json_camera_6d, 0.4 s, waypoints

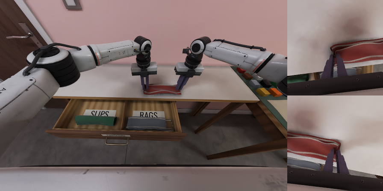R 224 -51 607, -6 61 79, 100 2 5, 11. L 11 -52 606, 6 61 79, 100 -5 -4, 11. Base. Head 0 52. Camera 1273, 0 -61 -79
{"right": {"position": [0.224, -0.051, 0.607], "rotation": [-0.014, -0.789, 0.615, 0.998, 0.024, 0.053], "gripper": 0.011}, "left": {"position": [0.011, -0.052, 0.606], "rotation": [-0.015, -0.790, 0.613, 0.998, -0.050, -0.040], "gripper": 0.011}, "base": [0.000, 0.000, 0.000], "head": [0.000, 0.909]}

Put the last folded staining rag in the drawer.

{"right": {"position": [0.220, -0.060, 0.593], "rotation": [-0.014, -0.789, 0.615, 0.998, 0.024, 0.053], "gripper": 0.002}, "left": {"position": [0.007, -0.062, 0.592], "rotation": [-0.016, -0.790, 0.613, 0.998, -0.051, -0.039], "gripper": 0.003}, "base": [0.000, 0.000, 0.000], "head": [0.000, 0.909]}
